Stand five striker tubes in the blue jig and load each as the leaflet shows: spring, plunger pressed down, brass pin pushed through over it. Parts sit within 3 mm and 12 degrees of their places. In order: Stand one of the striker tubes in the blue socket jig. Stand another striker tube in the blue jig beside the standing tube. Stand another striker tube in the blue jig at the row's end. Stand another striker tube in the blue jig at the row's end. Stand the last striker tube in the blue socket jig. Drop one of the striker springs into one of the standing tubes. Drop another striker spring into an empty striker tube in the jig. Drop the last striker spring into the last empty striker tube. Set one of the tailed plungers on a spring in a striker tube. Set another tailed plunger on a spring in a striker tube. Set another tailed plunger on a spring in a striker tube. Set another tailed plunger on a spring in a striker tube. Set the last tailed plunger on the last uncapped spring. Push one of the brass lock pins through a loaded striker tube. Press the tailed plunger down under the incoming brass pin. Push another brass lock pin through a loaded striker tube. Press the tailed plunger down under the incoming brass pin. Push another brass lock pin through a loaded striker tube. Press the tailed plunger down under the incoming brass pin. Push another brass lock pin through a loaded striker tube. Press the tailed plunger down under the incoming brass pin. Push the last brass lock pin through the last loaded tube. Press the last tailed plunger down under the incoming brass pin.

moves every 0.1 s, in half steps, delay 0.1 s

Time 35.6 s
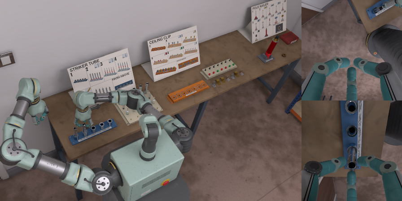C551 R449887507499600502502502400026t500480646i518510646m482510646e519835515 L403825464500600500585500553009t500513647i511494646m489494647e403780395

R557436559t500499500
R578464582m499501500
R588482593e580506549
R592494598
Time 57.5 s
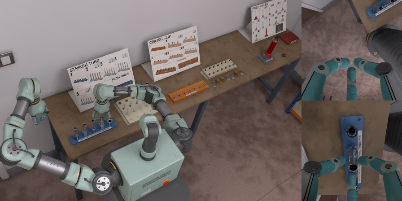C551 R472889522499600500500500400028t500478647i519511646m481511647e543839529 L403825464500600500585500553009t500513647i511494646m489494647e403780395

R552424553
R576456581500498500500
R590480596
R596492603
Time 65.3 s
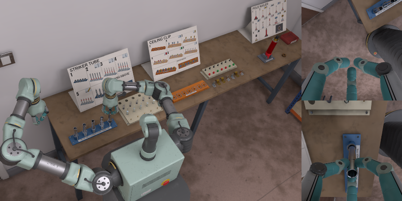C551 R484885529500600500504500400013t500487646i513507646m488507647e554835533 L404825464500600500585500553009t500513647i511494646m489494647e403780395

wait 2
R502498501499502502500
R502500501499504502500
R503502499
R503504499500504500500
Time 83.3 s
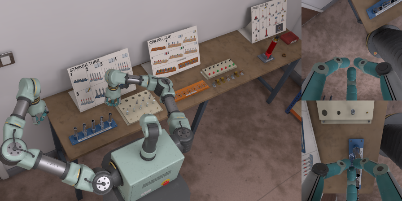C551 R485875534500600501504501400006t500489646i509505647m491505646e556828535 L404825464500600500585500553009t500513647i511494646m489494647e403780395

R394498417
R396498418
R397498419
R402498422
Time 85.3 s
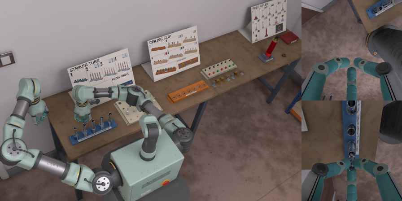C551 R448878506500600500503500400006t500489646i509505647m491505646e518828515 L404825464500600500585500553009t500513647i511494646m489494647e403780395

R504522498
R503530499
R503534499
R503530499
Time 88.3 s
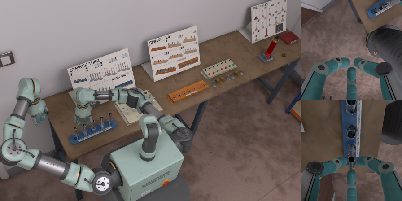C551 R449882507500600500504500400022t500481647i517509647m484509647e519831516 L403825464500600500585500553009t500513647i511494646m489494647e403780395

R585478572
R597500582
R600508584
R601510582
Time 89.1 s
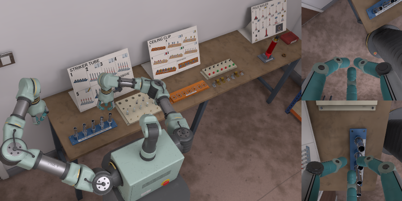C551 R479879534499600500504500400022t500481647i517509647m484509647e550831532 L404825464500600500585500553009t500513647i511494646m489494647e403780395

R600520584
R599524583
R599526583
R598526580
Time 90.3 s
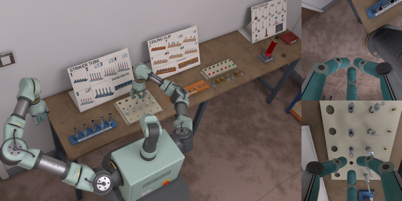C551 R525898573500600499504499400022t500481647i517509647m484509647e583846533 L404824464500600500585500553009t500513647i511494646m489494647e403780395

R501546498
R501528498
hold
hold
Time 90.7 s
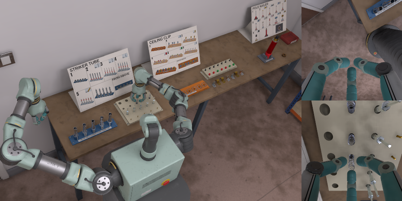C551 R525907574500600500504500400022t500481647i517509647m484509647e582851532 L404825464500600500585500553009t500513647i511494646m489494647e403780395

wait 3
R500496496
hold
hold
R501498498
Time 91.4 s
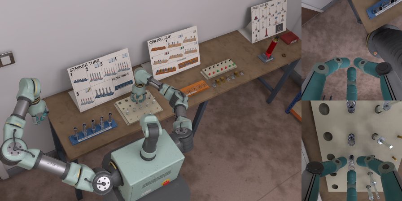C551 R525907574500600500503500400022t500481647i517509647m484509647e582851532 L404825464500600500585500553009t500513647i511494646m489494647e403780395

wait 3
Rt500505500i495497500m504498500
hold
Rt500505500i494497500m504498500
Rt500505500i494497499m505498500
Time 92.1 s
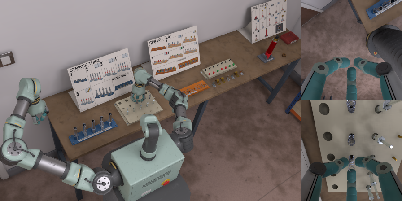C551 R525907574500600500504500400014t500485647i513507647m487508647e582851532 L404825464500600500585500553009t500513647i511494646m489494647e403780395

Rt500505500i494497499m504498500
Rt500505500i497498500m505497500
Rt500504497i493496496m506496496
Rt500509495i487493492m512493492
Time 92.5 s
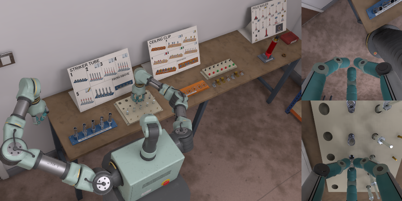C551 R525907574500600500504500400008t500489648i510506648m489507648e582851532 L404825464500600500585500553009t500513647i511494646m489494647e403780395

Rt500513492i482490487m517490488
Ri484491489m516491490
R501486498
R501470498
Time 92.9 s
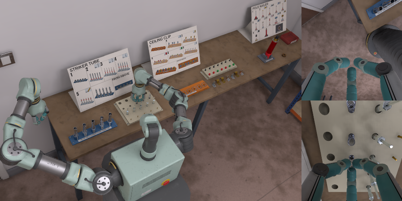C551 R525907574500600500504500400006t500489646i509505646m490506646e582851532 L404825464500600500585500553009t500513647i511494646m489494647e403780395

R502444497
R502420497
R493404488
R479398477
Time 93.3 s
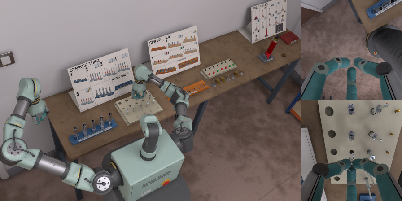C551 R525897573500600500503500400006t500489646i509505646m490506646e583847533 L404825464500600500585500553009t500513647i511494646m489494647e403780395

R460412455
R438432434
R421452416
R411464409
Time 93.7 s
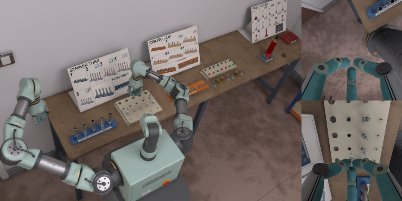C551 R517883565500600501503501400006t500489646i509505646m490506646e581837536 L404824464500600500585500553009t500513647i511494646m489494647e403780395

R409468405
R409470405
R412472405
R411474406e413482491
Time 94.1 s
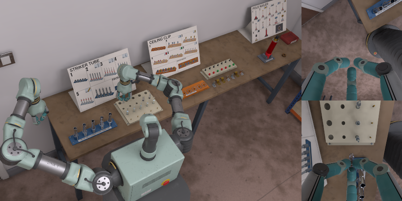C551 R500878549500600501503501400006t500489646i509505646m490506646e571832536 L404825464500600500585500553009t500513647i511494646m489494647e403780395

R408478407
R405486412
R401492414i485490490
R400498416
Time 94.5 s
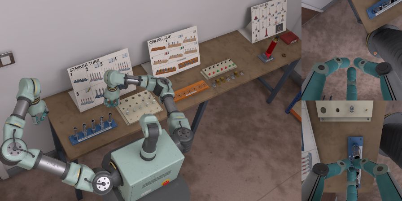C551 R483875533500600500503500400006t500489646i509505646m490506646e555828534 L404825464500600500585500553009t500513647i511494646m489494647e403780395

R403498418
R410498425e402506456
R426502438e417508458
R448510455
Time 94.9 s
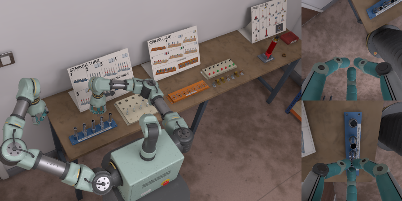C551 R466875518500600500504500400006t500489646i509505646m490506646e537826528 L403825464500600500585500553009t500513647i511494646m489494647e403780395

R471512474
hold
R499500494
hold
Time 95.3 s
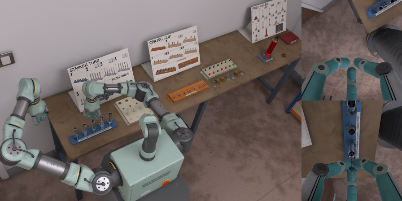C551 R460877514500600500503500400006t500489646i509505646m490506646e530828524 L404825464500600500585500553009t500513647i511494646m489494647e403780395

hold
hold
R503498499
R504500500
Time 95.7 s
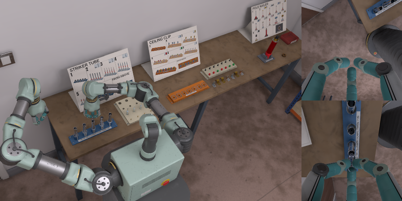C551 R460877514500600500503500400006t500489646i509505646m490506646e529828523 L404825464500600500585500553009t500513647i511494646m489494647e403780395

R504504500
R504506500
R503506499
R503508499
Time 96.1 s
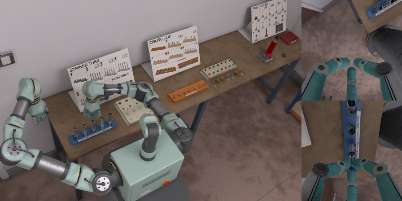C551 R460878514500600500504500400006t500489646i509505646m490506646e530829524 L404825464500600500585500553009t500513647i511494646m489494647e403780395

R504516498
R504524498
R504530498
R503532499
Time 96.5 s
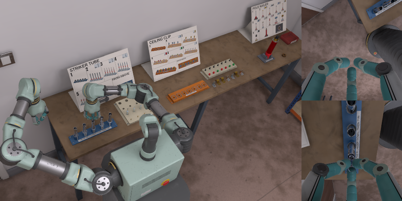C551 R460881514500600500504500400006t500489646i509505646m490506646e530831523 L404825464500600500585500553009t500513647i511494646m489494647e403780395

R503530499
R503522499
R503512499
hold
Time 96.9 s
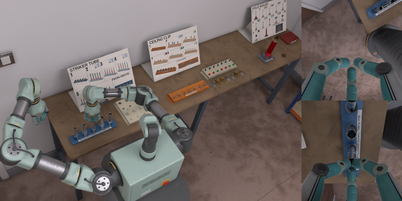C551 R460887514500600500504500400006t500489646i509505646m490506646e530835523 L404825464500600500585500553009t500513647i511494646m489494647e403780395

hold
Ri486489490m516492490
hold
hold
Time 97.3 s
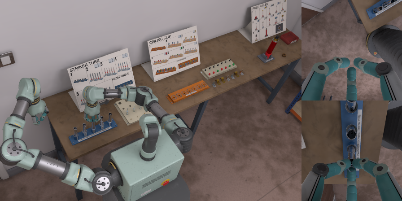C551 R460887514500600500504500400006t500489646i509505646m490506646e530836523 L404825464500600500585500553009t500513647i511494646m489494647e403780395

hold
hold
R504496500
hold
hold
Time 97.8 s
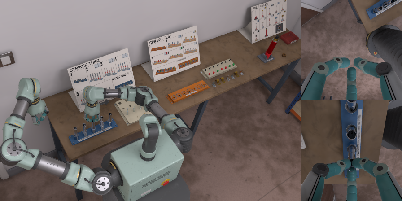C551 R460887514500600500504500400006t500489646i509505646m490506646e530836523 L404825464500600500585500553009t500513647i511494646m489494647e403780395

R504498498
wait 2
Rt500506497i492495496m508496496
Rt500499500i499500500m501500500
Rt500499500i501501500m499501500
Rt500498500i502501500m498501500
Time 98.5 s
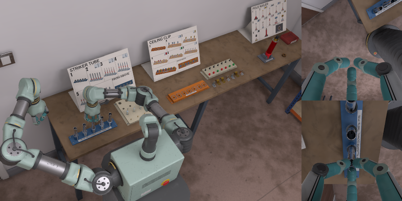C551 R460887514500600500504500400007t500488647i510505647m490506646e530836523 L404825464500600500585500553009t500513647i511494646m489494647e403780395

Rt500497499i503502499m497502499
Rt500494499i506503499m495503499
Rt500495500i505503500m496502500
hold
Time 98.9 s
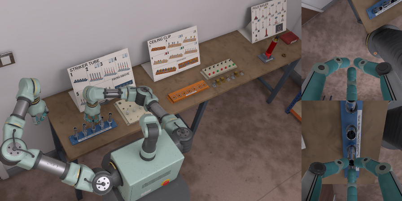C551 R460887514500600500504500400015t500484646i513507646m487508646e530836523 L404825464500600500585500553009t500513647i511494646m489494647e403780395

R503486499
R503466499
R515448510
R536436528
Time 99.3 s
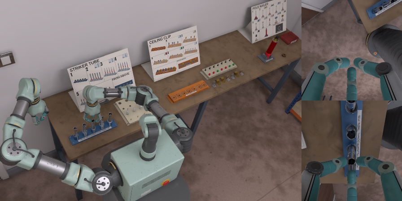C551 R460885514500600500503500400021t500481646i517509647m484509646e530834523 L404825464500600500585500553009t500513647i511494646m489494647e403780395

R563448553
R586474573e578498538
R600500584
R605512587
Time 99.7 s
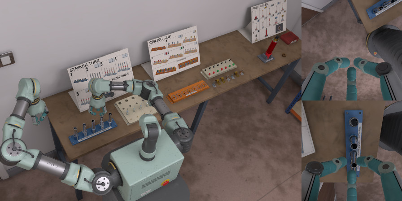C551 R469877522500600500503500400021t500481646i517509647m484509646e539828529 L403825464500600500585500553009t500513647i511494646m489494647e403780395

R606516590
R606518590
R605520587
R605520587
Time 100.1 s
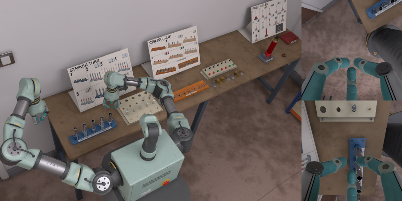C551 R487880538500600500504500400021t500481646i517509647m484509646e557832534 L404825464500600500585500553009t500513647i511494646m489494647e403780395

R605522587e579532503
R606522590
R605524587
R605522587
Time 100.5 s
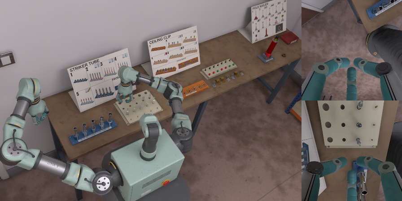C551 R503883552500600500504500400021t500481646i517509647m484509646e573837536 L404824464500600500585500553009t500513647i511494646m489494647e403780395

R605522587
R604522589
R596532579
R579546566
